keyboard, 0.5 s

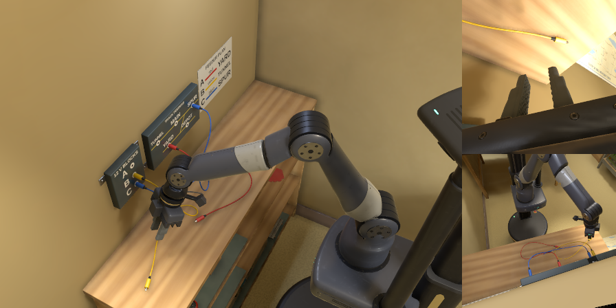R -202 1074 719, -36 91 -20, 45 -2 -89, 28. Base. Camera 1235, 0 73 69, 100 0 0

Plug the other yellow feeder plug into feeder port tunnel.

> a20 f55 s29 q21
